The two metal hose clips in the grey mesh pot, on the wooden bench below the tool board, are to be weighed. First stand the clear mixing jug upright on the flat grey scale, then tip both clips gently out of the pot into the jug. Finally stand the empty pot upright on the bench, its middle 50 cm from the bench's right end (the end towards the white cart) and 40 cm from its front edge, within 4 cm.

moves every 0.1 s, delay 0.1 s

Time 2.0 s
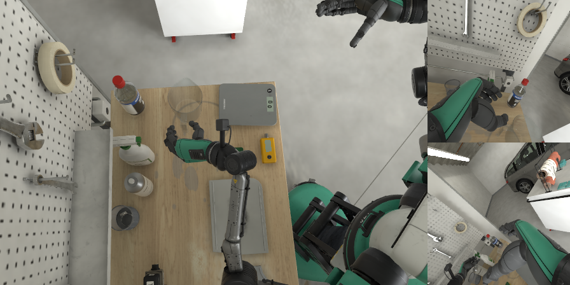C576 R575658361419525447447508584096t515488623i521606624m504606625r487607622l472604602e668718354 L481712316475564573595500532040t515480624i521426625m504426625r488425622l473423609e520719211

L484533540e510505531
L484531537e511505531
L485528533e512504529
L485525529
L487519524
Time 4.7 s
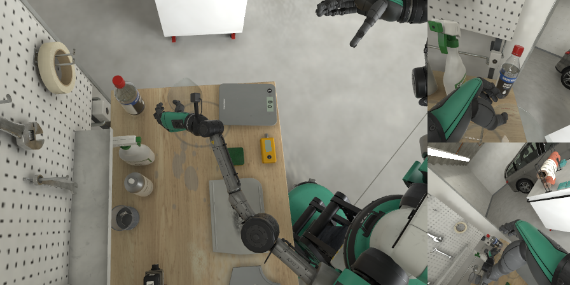C576 R575658361419525447447508584096t515488623i521606624m504606625r487607622l472604602e668718354 L464754348476564573595500531033t515477624i521429626m504429625r488429622l472427609e536728244

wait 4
Lt500495500i500506500m500505500r500505500l500505500
hold
Lt500495500i500507500m500505500r500505500l500505500
Lt500495500i500507500m500505500r500505500l500505500
Lt500496500i500507500m500505500r500505500l500505500
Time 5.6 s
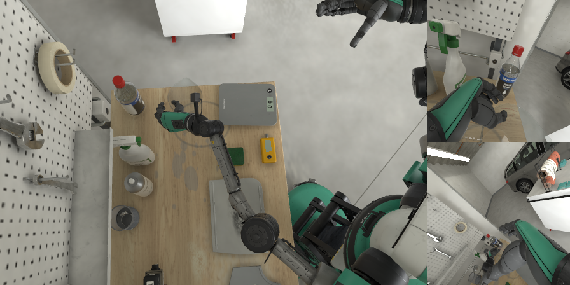C576 R575658361419525447447508584096t515488623i521606624m504606625r487607622l472604602e668718354 L464754348476564573595500532022t515472624i521436626m504434625r488434622l472432609e536728244

Lt500496500i500507500m500505500r500505500l500505500
Lt500496500i500507500m500505500r500505500l500505500
Lt500495500i500507500m500505500r500505500l500505500
Lt500495500i500507499m500506500r500505500l500505500
Lt499500500m500506500r500505500l500505500
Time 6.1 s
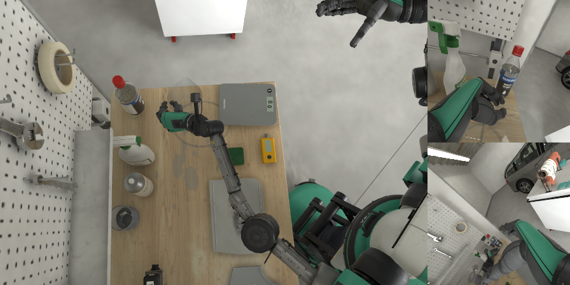C576 R575658361419525447447508584096t515488623i521606624m504606625r487607622l472604602e668718354 L464754348476564573595500531007t515466625i521446626m504442626r488442622l472440609e536728244

Lt500501500m500506500r500505500l500505500
Lt500493498i500504499m500501499r500507500l500507500
Lt502480493i499509496m500503497r500507500l500507500
Lt503470487i498515493m500505496
L500496499t504470486i498518491m500506497
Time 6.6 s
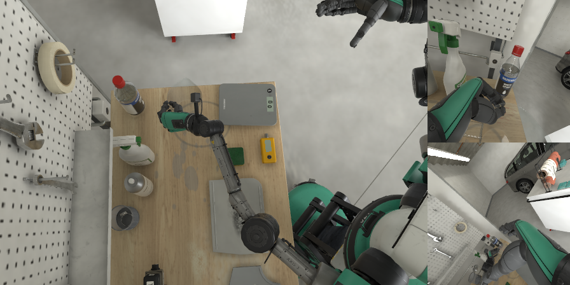C576 R575658361419525447447508584096t515488623i521606624m504606625r487607622l472604602e668718354 L464754348476564573595500532000t515462624i521449626m504448624r487451622l472449609e536728244

L500491500i497520490r501505497
L501483500t503472487r501507497
L504476500m501506497
L512471501m501505497r501506497e495488496
L523470504
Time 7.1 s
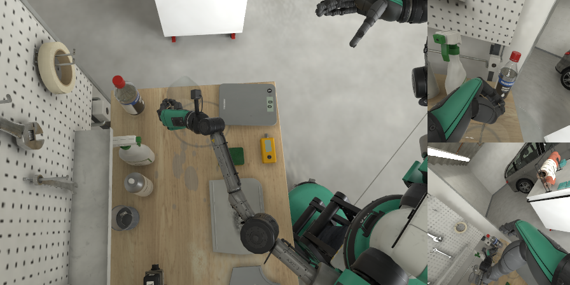C576 R575658361419525447447508584096t515488623i521606624m504606625r487607622l472604602e668718354 L465747348476564573595500532000t515461624i521450625m504449623r487452622l472451609e536726244

L535475507500502500500
L546484509500505500500
L551493509500509500500
L552499509500512500500e493507490
L549503509500513499500
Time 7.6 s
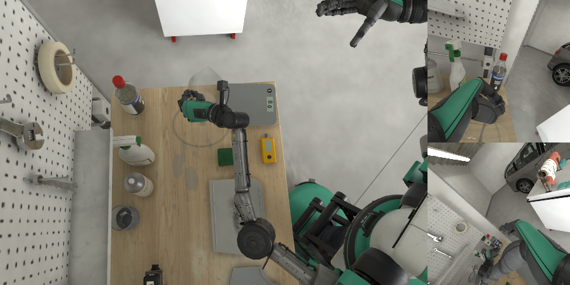C576 R575658361419525447447508584096t515488623i521606624m504606625r487607622l472604602e668718354 L486738352482564574597501523000t515461624i521450625m504450623r487452622l472451609e533725240

L545504509500512499500
L541505508500511499500
L536505507500510500500
L530506506500509500500
L525506505500507500500
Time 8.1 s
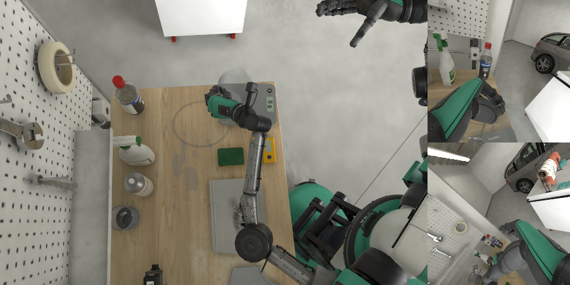C576 R575658361419525447447508584096t515488623i521606624m504606625r487607622l472604602e668718354 L508741356496564576600501504000t515461624i521450625m504450623r487452622l472451609e532729238

L520507503500505499500
L514507502500504499500
L508505501e499500499
L503502500
hold
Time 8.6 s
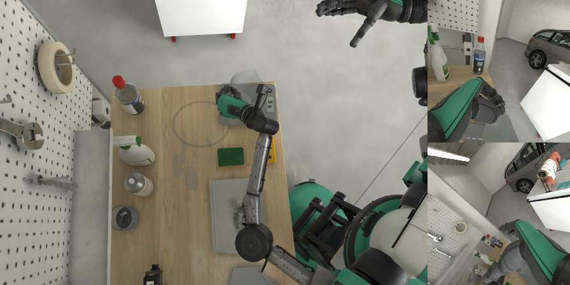C576 R575658361419525447447508584096t515488623i521606624m504606625r487607622l472604602e668718354 L516744358502565576600500497000t515461624i521450625m504450623r487452622l472451609e532731237

hold
L500500500
L500503500
L500505500
L500505499
L500505499
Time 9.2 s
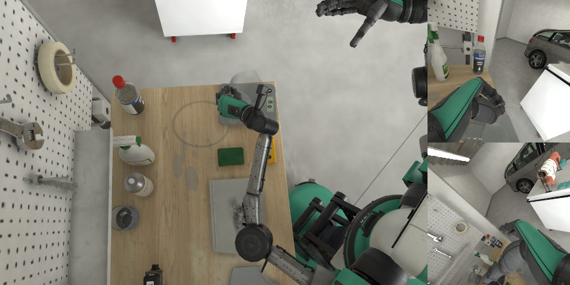C576 R575658361419525447447508584096t515488623i521606624m504606625r487607622l472604602e668718354 L516746358502565576600500497000t515461624i521450625m504450623r487452622l472451609e532732237

L500505499
L500505500
L501505500
L501506500
L500505499
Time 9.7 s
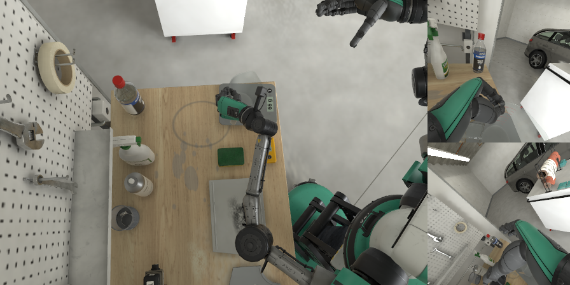C576 R575658361419525447447508584096t515488623i521606624m504606625r487607622l472604602e668718354 L516748358502564576600500497000t515461624i521450625m504450623r487453621l472451609e533733237

L500505499t503473487i498521489m500504498r502505498
L500506500
L500499500
hold
hold
